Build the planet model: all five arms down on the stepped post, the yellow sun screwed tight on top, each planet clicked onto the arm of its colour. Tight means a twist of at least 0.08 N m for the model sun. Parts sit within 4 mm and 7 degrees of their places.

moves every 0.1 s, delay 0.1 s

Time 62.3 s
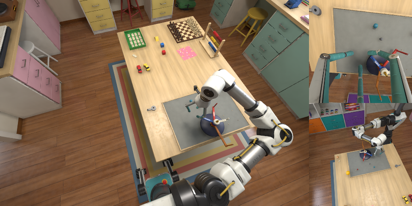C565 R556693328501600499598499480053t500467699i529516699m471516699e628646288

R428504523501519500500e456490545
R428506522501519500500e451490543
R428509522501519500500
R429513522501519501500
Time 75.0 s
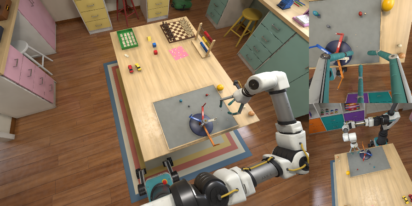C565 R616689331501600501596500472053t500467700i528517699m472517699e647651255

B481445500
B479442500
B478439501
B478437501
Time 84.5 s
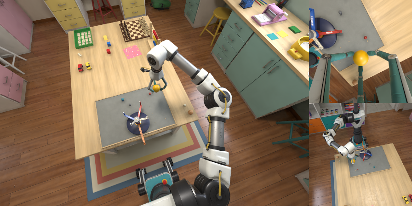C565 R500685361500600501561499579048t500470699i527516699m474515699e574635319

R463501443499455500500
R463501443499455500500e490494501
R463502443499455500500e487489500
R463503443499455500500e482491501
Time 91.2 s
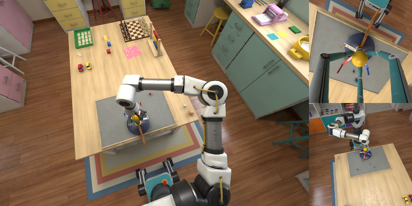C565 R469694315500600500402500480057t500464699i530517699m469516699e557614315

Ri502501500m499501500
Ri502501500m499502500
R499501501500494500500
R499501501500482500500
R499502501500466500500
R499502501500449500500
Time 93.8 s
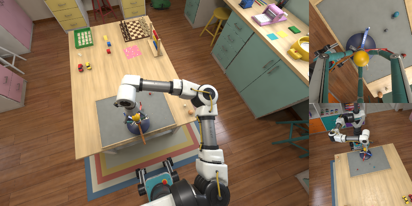C565 R469694316500600500549500587060t500464699i532518699m468518699e556634321

R499502501500429500500
R499501501500429500500e502505501
R499501500500429500500
R499502500500429500500
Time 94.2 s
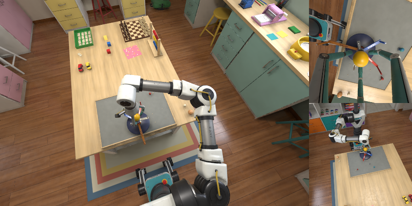C565 R469694316500600500471500596060t500464699i532518699m468518699e556636322

R499502500500435500500
R499502501500444499500
R498501501500460499500
R498500501500476499500
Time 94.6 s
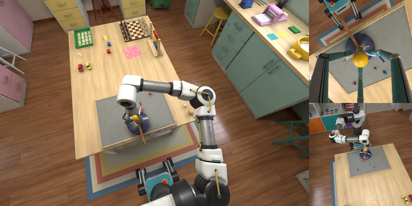C565 R469694316500600500413500549060t500464699i532518699m468518699e556638322

R499499501
hold
hold
hold
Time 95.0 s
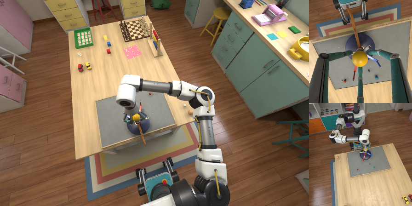C565 R469693316500600500409500541060t500464699i532518699m468518699e556638322

hold
Rt500505500i496498500m504498500
hold
Rt500505500m504498500
Rt500505500i497498500m500500501
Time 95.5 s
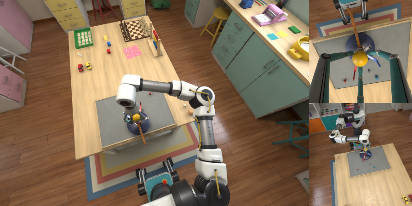C565 R469693316500600500409500541052t500468699i528516699m471517699e556638322

Rt500499500i497498500
Rt500499500i497498501
R498502501500507500500i497498501
R498502501500519500500t500503500i498499500m504498499e504495499
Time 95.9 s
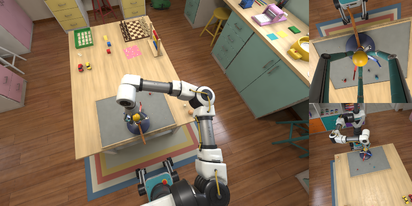C565 R469693316500600500410500544051t500468700i526514700m470517700e556638322

R498502501500535500500t500507499i493496498m509495498
R499502501500550500500t500511497i487493496m514492496
R499501500500561500500t500511497i486493496m515491496
R499501500500567500500m514491496
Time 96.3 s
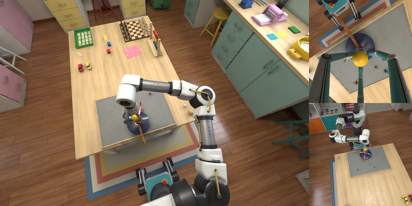C565 R469694316500600500447500585048t500470699i525514699m472517699e556637322

R499501500500570500500i486493496e505492499
R499501500500571500500m514490496
R499501500500571500500
R499501500500571500500e505490498
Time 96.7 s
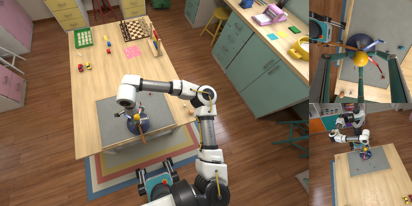C565 R469693316500600500515500599048t500471699i525515699m473518699e556634321

R499501500500571500500
R499501499499571500500
R499501499499571500500
R499501499500571500500i486493496m512489496e504488497
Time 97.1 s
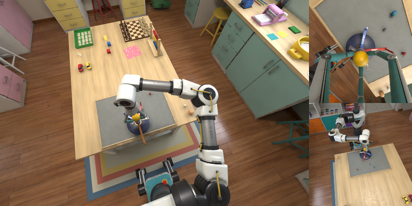C565 R469694316500600500587500550048t500471699i526514699m473518699e557632320

R499500498500571500500
R499500498500571500500
R499500498499571500500i484494496m511489497
R498500498499570500500
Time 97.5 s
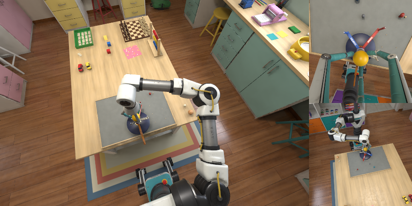C565 R469694316500600500596500472048t500470699i527514699m474517699e557628320

R498500498500570500500e503486496
R498500498500571500500i482494495m510490497
R497500498500571500500
R497500498499571500500
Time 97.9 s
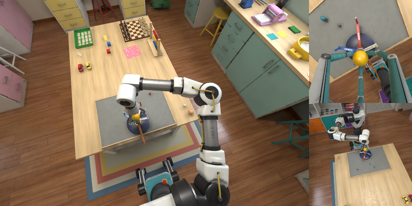C565 R469694317500600500555500417048t500470699i526514699m473516699e557625319

R497500498499571500500
R497500499500571500500e502484495
R496500499500571500500i484495496
R496500499500570500500
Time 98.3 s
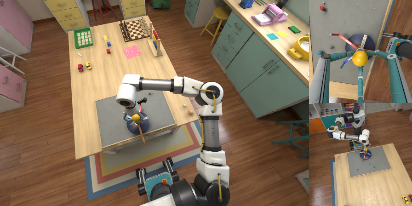C565 R469694316500600500469500405048t500469699i526514699m473516699e557620317

R496500499500570501500
R497500500500571501500
R497500500500566500500
R497500501500556500500e503486494
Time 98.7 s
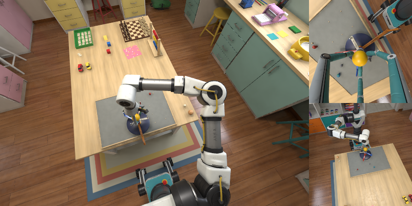C565 R469694315500600500416500446048t500469699i525514699m472515699e557616316

R497500501500540500500
R497500501500524500500t501511498i486495497m513493497
hold
hold
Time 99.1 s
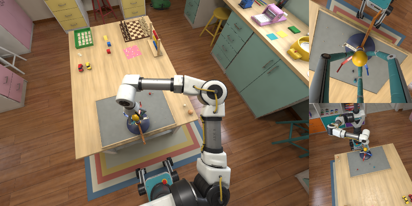C565 R469694316500600500402500480048t500469699i524514699m472515699e556614316

R498500501
hold
Rt500509498i490496497m510495498
Rt500503499i497498499m503498499
Rt500499500i501500500m499500500
Rt500499500i501501500
Rt500498500i501501500m499501500
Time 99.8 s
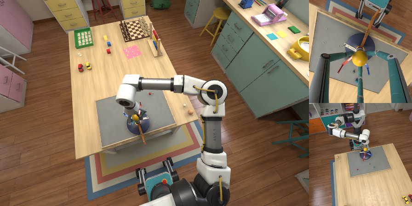C565 R469694316500600500402500480051t500467699i526514699m471516699e557614316

Rt500498500i502502500m498501500
Rt500497500i503502500m497502500
Ri503502500
Rt500499500i504503500m499501500
Ri503502500m500501500
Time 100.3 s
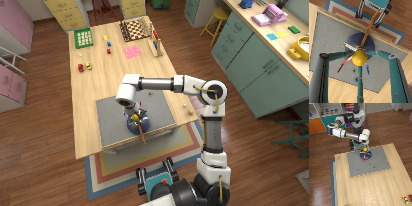C565 R469694316500600500402500480058t500463699i530517700m468518699e557614316

R499502501500498500500
R499502501500487500500
R499501500500474500500
R499501500500457500500
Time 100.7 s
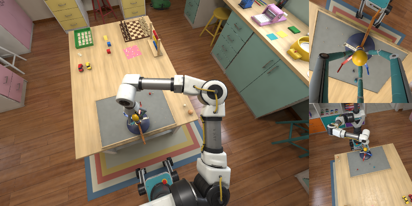C565 R469694317500600500404500473060t500464699i532518699m468518699e557615316

R499501501500443500500
R499502501500435500500e502510504
R498502501500431500500
R498501501500430500500
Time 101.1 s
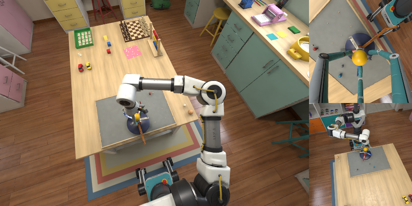C565 R469694316500600500446500416060t500464699i532518699m468518699e558619317

R499501500500429500500
R499502500500429500500
R499502500500429500500
R499502501500429500500e502510503
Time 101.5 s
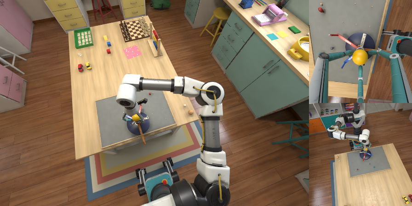C565 R469693316500600500523500403060t500464699i532518699m468518699e558624319

R499501501500429500500
R499501501501429500500
R498502501501429500500
R499502500500429500500
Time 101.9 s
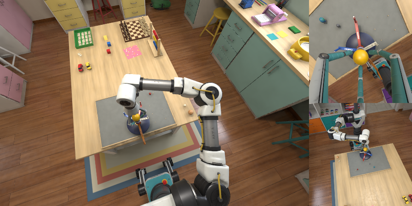C565 R469693316500600500586500449060t500464699i532518699m468518699e557627320

R499502501500429500500e501508502
R499501500500429500500
R499501501500429500500
R498502501500429500500
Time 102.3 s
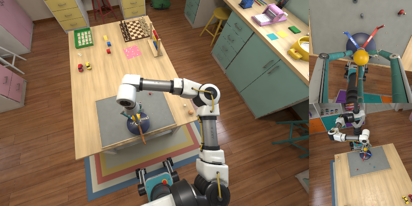C565 R469693316500600500596500526060t500464699i532518699m468518699e557630321

R498502501500429500500
R499502500500428500500e501506501
R499501500500428500500
R499501500500429500500
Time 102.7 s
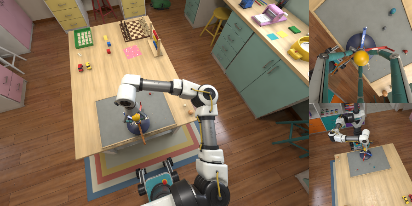C565 R469693316500600500548500588060t500464699i532518699m468518699e557633321

R499502501500429500500
R499502501500429500500
R499502501500429500500
R498501501500429500500e501504501
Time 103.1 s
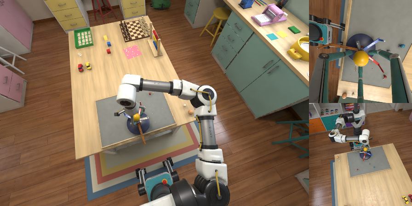C565 R469694316499600500479500598060t500464699i532518699m468518699e556636322

R499502501500431500500
R499501501500439500500
R499501500500450500500
R498502500500468500500
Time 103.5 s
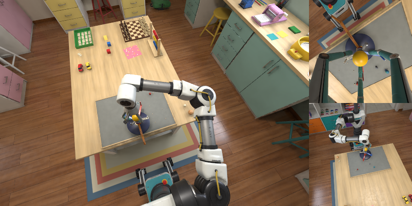C565 R469693316499600500419500558060t500464699i532518699m468518699e556638322

hold
hold
R499502501
hold
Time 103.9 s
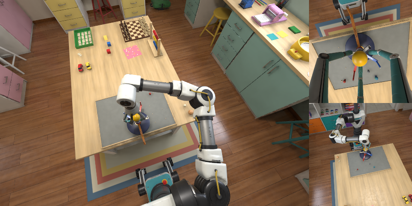C565 R469693316499600500408500540060t500464699i532518699m468518699e556638322

hold
Rt500502500i498499500m502499500
Rt500504500i496498500m504498500
Rt500504500i496498500m504498500
Rt500504500i496498500m504498500
Rt500504500i496497500m499500500
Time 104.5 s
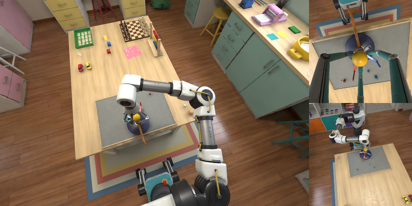C565 R469693316499600500408500540052t500468699i527516700m471517700e556638322

Rt500499500i496497500m499500500
R499502500500502500500i496498500
R499502501500512499500t500503499m504498499
R499502501500525499500t500508499i492495498m509495498
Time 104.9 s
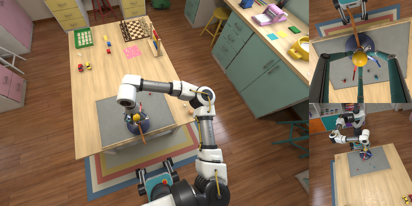C565 R469694316500600500411500546050t500468699i525514700m471517699e556638322

R499502501500543499500t500512498i487493496m514491497
R499502501500557500500i485492496m514491497e504491498
R499501501500565500500i485492496
R499501501500569500500
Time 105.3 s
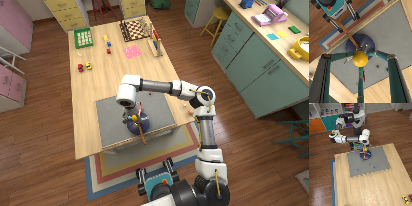C565 R469694316500600500455500589048t500470699i525514700m472518699e556637322

R499501500500570500500
R499501500500571500500i486493496m513490497
R500501500500571500500
R500501499500571500500e504489498
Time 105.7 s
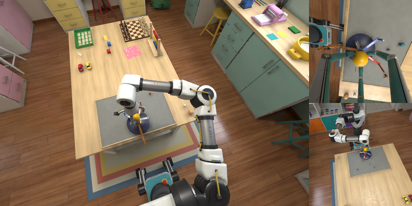C565 R469694317500600500533500594048t500471699i525515700m473518699e557635322

R500501499500571500500
R500501499499571500500
R499501499499571500500
R499501499499571500500
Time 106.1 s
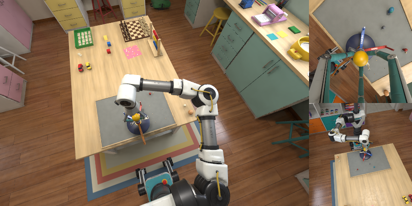C565 R469694316500600500591500542048t500470699i526514700m474518699e557632321

R499501498500571500500i484494496m511489497e503488497
R499501498500571500500
R498501498499571500500
R498501498499571500500
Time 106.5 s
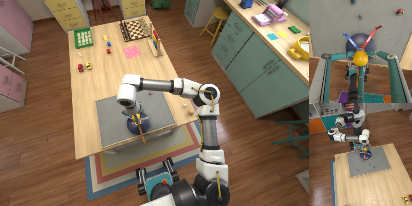C565 R469694317500600500593500463048t500470699i526514700m474518699e557629320

R498501498499571500500i483495496e502488497
R497501497500571500500
R497501498500571500500
R497501498499570500500i482495496
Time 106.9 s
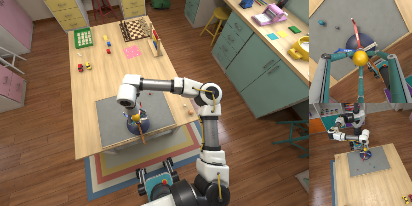C565 R470694316500600501538500408048t500470699i526514700m473517699e557625319

R496501498499570500500e503485495
R496501498499571500500
R496501499500571500500
R496501499500571500500
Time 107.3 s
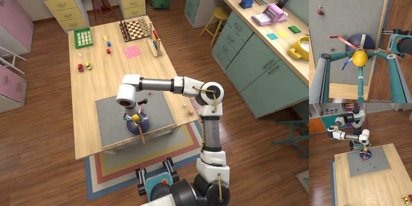C565 R469694316500600500460500408048t500469699i525514700m473516699e557621318

R496501500500571500500
R496501500500569501500
R496501501500561501500
R497500501500549500500e504488495
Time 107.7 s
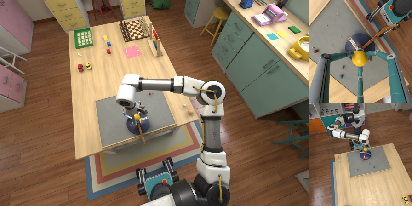C565 R469694316500600500409500459048t500469699i524514700m472516700e557617317

R497501501500532500500
hold
Rt501511497i485494495m514493496
hold
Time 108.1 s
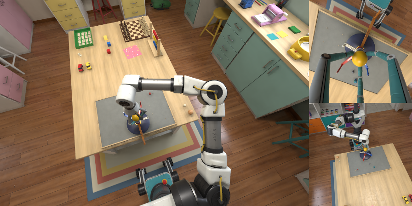C565 R469694316500600500402500479048t500469699i524514699m472516700e556615316

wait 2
Rt500506499i493497498m507496498
Rt500500501i500500501m500499500
Rt500499500i501500500m499500500
Rt500499500i501501500m499501500
Rt500499499i501501499m498501500
Rt500498500i502502500m498502500
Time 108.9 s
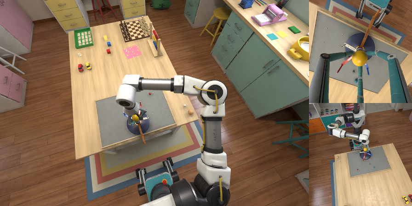C565 R469694316500600500402500479054t500466699i527515699m469517699e557615316

Rt500497500i502502500m498501500
R499501501
Rt500499500i504502500
Ri504502500
R499501501500494500500m500501500
R499502501500482500500
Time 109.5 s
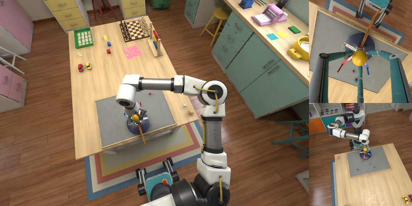C565 R469694316500600500403500478060t500464699i531518699m468518699e557615316

R499502500500466500500
R499502500500449500500
R499501500500438500500e504511504
R499502501500432500500
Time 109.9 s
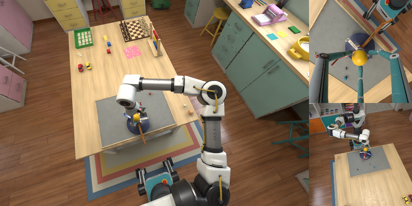C565 R469694316499600500431500428060t500464699i532518699m468519699e558618317

R498501501500430500500
R498502501500429499500
R498502501500429500500e501509503
R499502500500429500500
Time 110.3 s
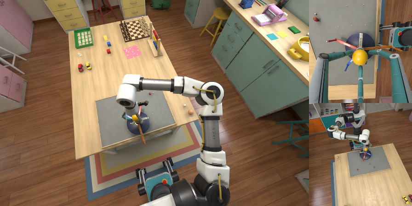C565 R469694316500600500504500400060t500464699i532518699m468519699e557623318

R499501500500429500500
R499501500500429500500
R499502501500429500500
R499502501500429500500
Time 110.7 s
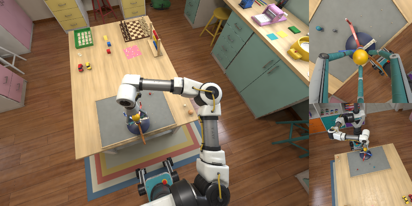C565 R469694316500600499575500433060t500464699i532518699m468519699e557626320

R499502501500429500500e502508502
R499501501501429500500
R498501500500429500500
R499502500500429500500
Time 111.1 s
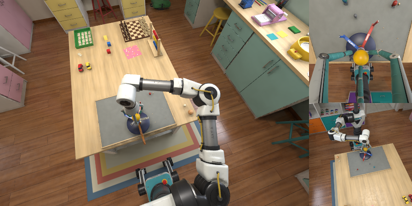C565 R469694316500600500600500497060t500464699i532518699m468519699e557629321

R499502501500434500500
R499501501500443500500
R499502500500459500500
R498502501500476500500
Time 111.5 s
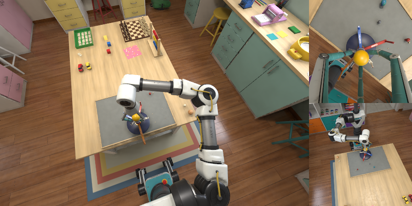C565 R469694316500600500580500560060t500464699i532518699m468519699e557633321

R498503501
hold
hold
hold
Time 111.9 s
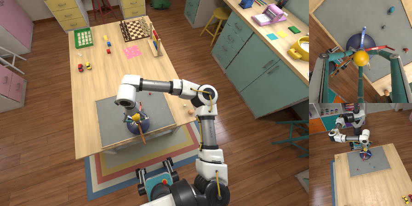C565 R469694316500600500574500567060t500464699i532518699m468519699e557633321

Rt500502500i498499500m502498500
Rt500504500i496498500m504497500
Rt500504500i496498500
Rt500504500i496498500m504498500
Rt500504500i501500500m500501500
